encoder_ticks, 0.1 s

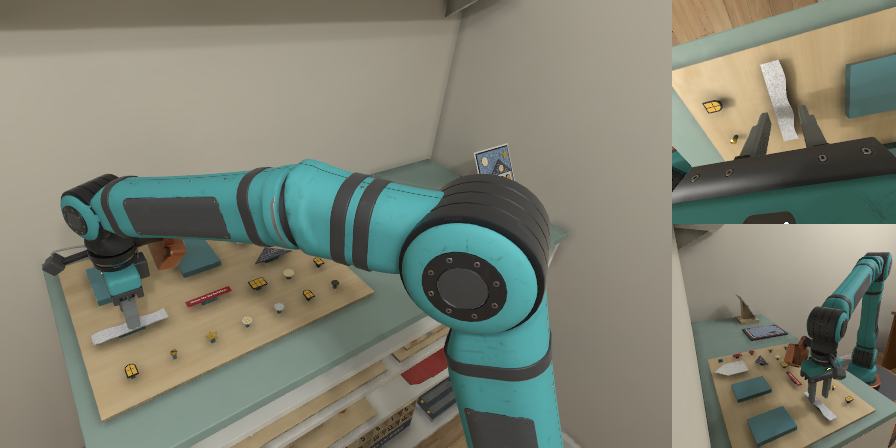R joints -5 17 91 0 71 118, 816 68 834, 0 0 -100, 92 -38 0, 39. Camera 247 365 1417, 40 -73 -55, -85 -52 8
1989,2245,3087,2046,2857,3388,39

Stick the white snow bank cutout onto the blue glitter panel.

1988,2250,3100,2046,2839,3389,39
